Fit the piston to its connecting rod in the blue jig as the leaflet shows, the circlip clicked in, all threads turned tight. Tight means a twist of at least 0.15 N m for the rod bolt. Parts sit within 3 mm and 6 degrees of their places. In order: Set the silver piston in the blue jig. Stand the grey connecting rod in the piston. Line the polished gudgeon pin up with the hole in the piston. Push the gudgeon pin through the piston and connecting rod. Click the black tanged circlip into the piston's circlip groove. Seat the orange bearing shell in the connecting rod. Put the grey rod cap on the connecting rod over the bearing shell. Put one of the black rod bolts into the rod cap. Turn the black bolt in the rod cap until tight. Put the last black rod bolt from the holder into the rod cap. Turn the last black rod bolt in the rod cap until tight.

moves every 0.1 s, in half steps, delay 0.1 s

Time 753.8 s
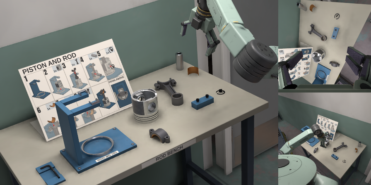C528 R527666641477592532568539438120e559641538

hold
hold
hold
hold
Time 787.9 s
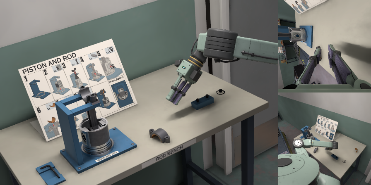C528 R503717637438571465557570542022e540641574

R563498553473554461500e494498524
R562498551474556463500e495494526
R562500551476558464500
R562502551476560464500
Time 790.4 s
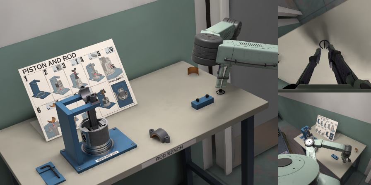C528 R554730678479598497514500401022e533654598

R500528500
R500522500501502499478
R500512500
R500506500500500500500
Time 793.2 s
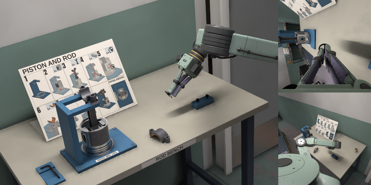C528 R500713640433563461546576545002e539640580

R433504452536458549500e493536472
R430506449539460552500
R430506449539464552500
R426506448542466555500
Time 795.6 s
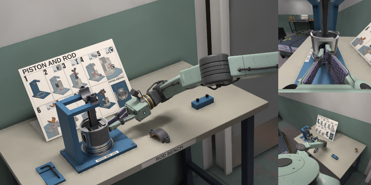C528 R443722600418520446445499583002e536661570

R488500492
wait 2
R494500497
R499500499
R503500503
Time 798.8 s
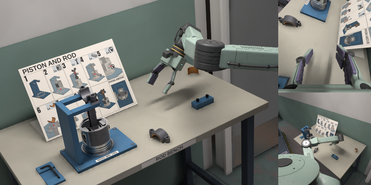C528 R491715662443577471430474567070e533656589

R571494617537486469500
R568496618537486469500
R570498619537486466500
R570502619538484464500
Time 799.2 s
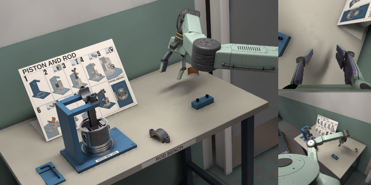C528 R504713683462591486420474554070e532660601

R568506618535484465500
R567512616534484463500
R566518615534484463500
R556526598527484468500
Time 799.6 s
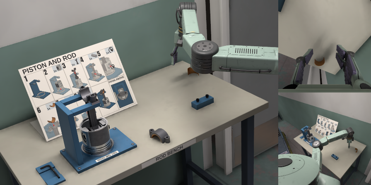C528 R520715710490599510408487537070e532668614

R547530579522488474500
R535528557518492481500
R520520535511494488500
R508510515505498494500
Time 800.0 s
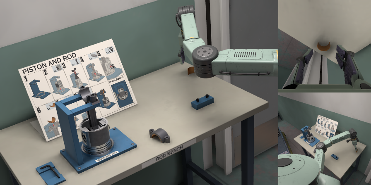C528 R528720724505597522404498529070e534677622

hold
R500502500
hold
R500502500
R500512500500498500500
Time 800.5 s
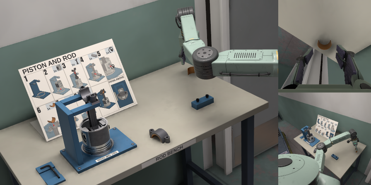C528 R529721726507597524404500528070e534679623

R500524500501496501500
R500536500
R501538499
R500532500
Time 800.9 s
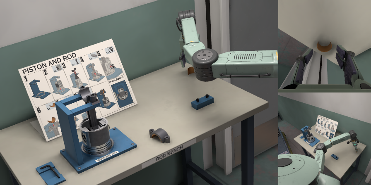C528 R530724726506597525404500527070e534681622

R500524500500500500471
R499514499
R500506500
R500502500
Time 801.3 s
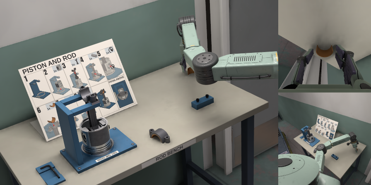C528 R530731726507597525404500527064e534683622

hold
hold
hold
hold
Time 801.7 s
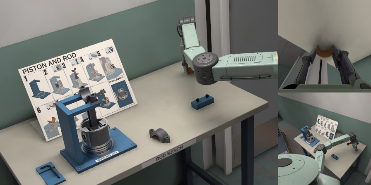C528 R530731726506597525404500527049e534684622

R500480500
R498456496e499484501
R486432479495504506490
R473422459491506513500
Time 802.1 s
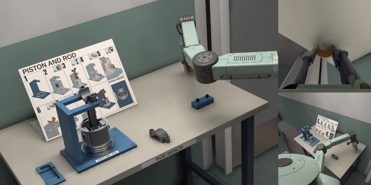C528 R529727726507597525404500527049e534682622

R456422435484510520500
R444424416478512526500
R440430406476514529500
R437434401474514531500
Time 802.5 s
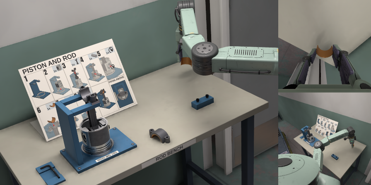C528 R521711714494599515406490533049e533670616

R435440397473514529500
R433444395471514528500e508424444
R432446394469514528500e513422441
R433450395470514527500
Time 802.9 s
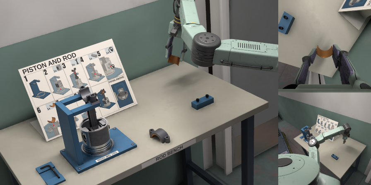C528 R510700695477597501413478544049e533656605

R432452394470514527500
R431452392467514527500
R431454392466512525500
R431458395467512524500e518470445
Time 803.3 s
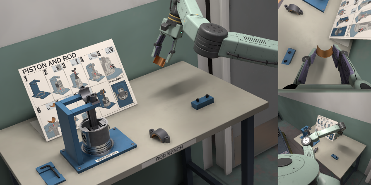C528 R495689674457589485423473558049e536644593

R429460394467512524500e517478443
R429462394466510525500e520476445
R429462394466510525500
R426464391466510523500
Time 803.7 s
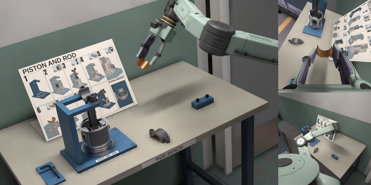C528 R479680649439573468434476572049e540638581

R428468393466508523500e515502446
R425472393466506523500e508522444
R423478394467506521500e509520449
R422480393465506520500e509524449
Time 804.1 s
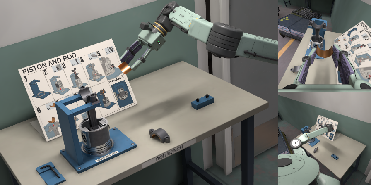C528 R464673627427552457442485580049e543637570

R425484401468504520500e508524456
R424494405471504517500
R430508425479502514500
R443522444488502508500
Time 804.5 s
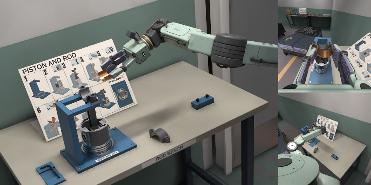C528 R447670605420532449446497584049e545641561

R453532465
R464532477
R481520491
R494508497
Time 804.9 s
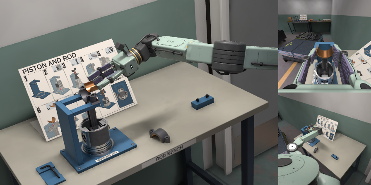C528 R437675596419526448446500584049e544646559

hold
R501500501500500500500
R500500503501500501500
R499502501506498503500
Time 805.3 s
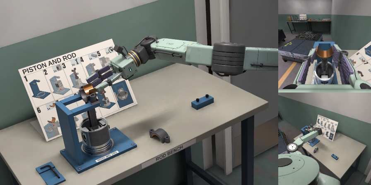C528 R437676596418526448446500584049e544646559

R497506500512498505500
R497510500510498504500
R500514500506500503500
R501516501
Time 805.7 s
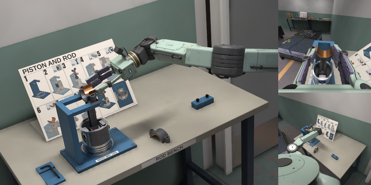C528 R436677596418527449445494584049e544648559

R500516500
R499510501
R499504501500500500500
hold
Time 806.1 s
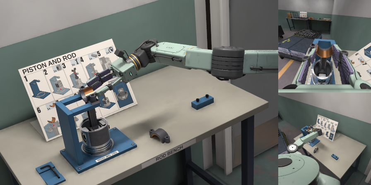C528 R436679596418527449445493583049e543649559

hold
R500502503501500499510
R502502504500500500509
R507502507497502497500
R513502507493502496500
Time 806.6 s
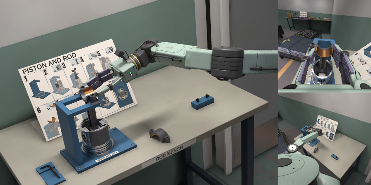C528 R437680597418527449445493583056e543650559

R517500508490502496500
R516502509490502496484
R510500507
hold
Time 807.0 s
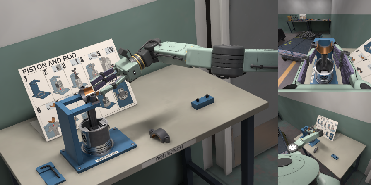C528 R440680598418526448447500585051e544648559

R496500499
R490502493
R488502492
R487500491
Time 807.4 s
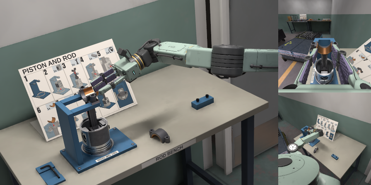C528 R439680598418526448446500584042e544648559

R487500491
R488500492
R493500496
hold
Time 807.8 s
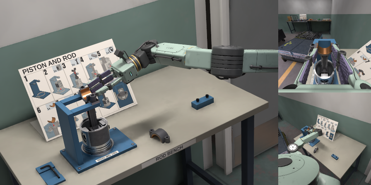C528 R436680596418526448446500584042e543649559

hold
R513492509
R533486520499500499500
R556484530497502489500
R574488532493506478514e520460494
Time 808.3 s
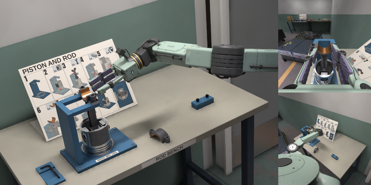C528 R439679598418526448447500585042e544647559

R588502529488512459500e526458483
R596518520484518444500e524484471
R592528512482524434500e523496464
R585536505483528433500
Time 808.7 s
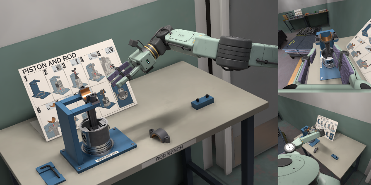C528 R456679604423542452456520588055e548641555

R581538501486532435500
R576542500489536438500
R571544497490540440500
R569550496493544439500
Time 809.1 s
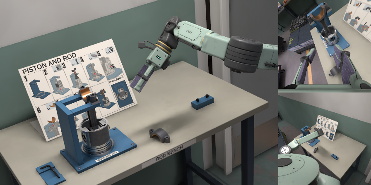C528 R471685604436566460486541590056e554640548

R568552494496546442500
R566556493499548445500
R565560492503550446500
R563564493506552449500
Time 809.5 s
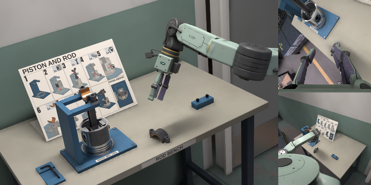C528 R487697603460588475538540584056e558644540

R563572493511552453500e516548465
R558574493512550457500e514554467
R549572494514544464500e512556473
R538564497513536474500
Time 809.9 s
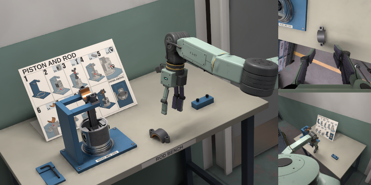C528 R499709601482598489571520567056e561653533

R528550499509524481500
R518534501505514488500
R508516500503506494500
hold
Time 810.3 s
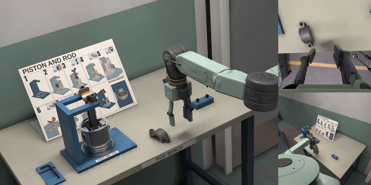C528 R506722601499600499587501549056e562662530

hold
hold
R486496501500494500500
R467492500500488500500
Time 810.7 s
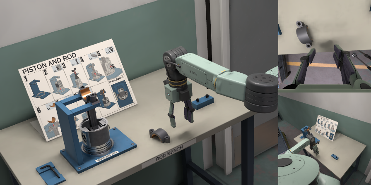C528 R506722601500600500587500548056e563662530

R442486501500478500500
R425482502500472500500
R422490502500470500500
R434506501499474501500
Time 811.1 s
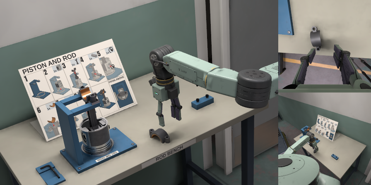C528 R494719601501600500578499562056e557661535

R456514500500484503500
R476516500500492503500
R490510499
hold
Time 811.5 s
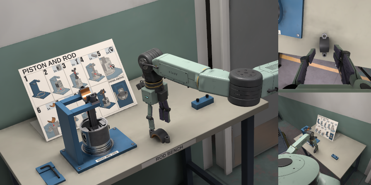C528 R486722601501600500571499570056e552662540

hold
R500500500
R500504500
R500514500500498500500
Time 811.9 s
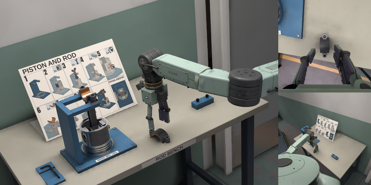C528 R486722601500600500571500570056e552662540

R501528501
R501538501
R500544500
R500538500
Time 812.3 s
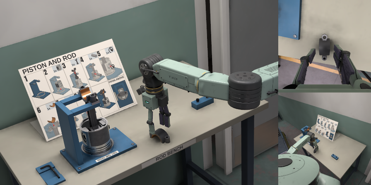C528 R486728601500600500571500571056e552665540

R500528500500500500468
R500516500
hold
R500502500
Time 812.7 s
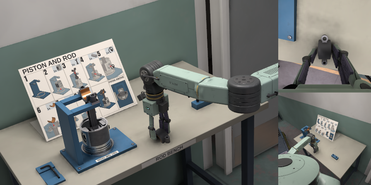C528 R486733601500600500571500571045e552668540

hold
hold
R500478500
R501454501
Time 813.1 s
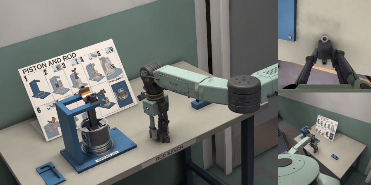C528 R486733601500600500571500571035e552668540

R502422507500502500500
R505404515500504500500
R507384528500506500500
R511380535500506500500
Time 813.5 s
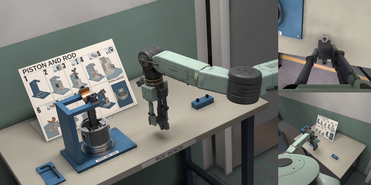C528 R486717603500600500572500570035e552661541

R515378543500508500500
R516376547500510500500
R519380553500510500500
R518384554500510500500
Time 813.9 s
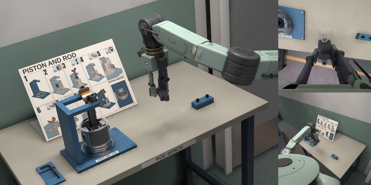C528 R489692613500600500576500565035e551648547

R519384561500510500500
R521392563500512500500
R522406564499512501500
R521430560499512501500
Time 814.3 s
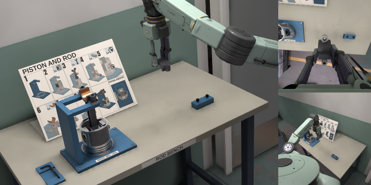C528 R494668625500600500581500559035e549637558

R516458550500510500500
R513486536500506500500
R505500518
R502500507500502500500
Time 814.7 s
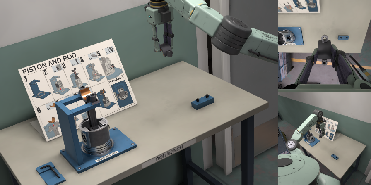C528 R497662635500600499584501554035e548631567

hold
hold
hold
B501503500
B503508500
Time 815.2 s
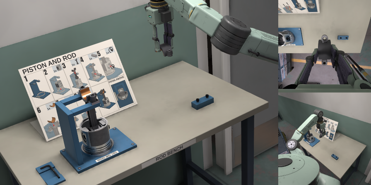C528 R497662635500600499585500553035e548632567

B506513500
B508518500
B511523500
B512528500
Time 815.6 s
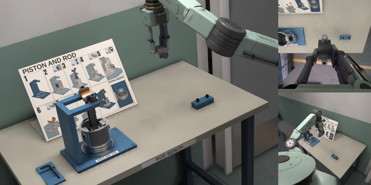C528 R492662632500600499585500553035e543632564

B514532500
B516536500
B518539500
B518540500
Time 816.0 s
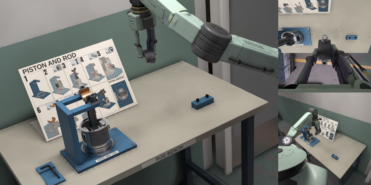C528 R479661623500600499585500553035e531632556

B519542500
B520544499
B520544500
B520544500
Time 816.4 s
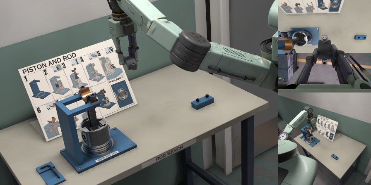C528 R465662614500600499585500553035e515632546

B520544500
B519542500
B518539500
B517536500
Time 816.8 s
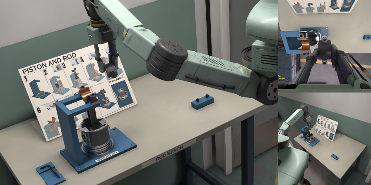C528 R446662602500600500585500553035e498632535

B516534499
B513530500
B511526500
B509522500
